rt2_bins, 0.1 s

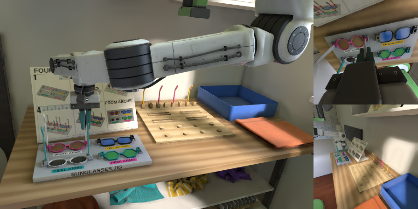R 589 481 111, -1 0 -100, 14 -99 0, 8. Base. Camera -172 419 508, 90 -23 -37, -21 -97 9

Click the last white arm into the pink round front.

0 128 128 126 128 128 128 255 128 128 128
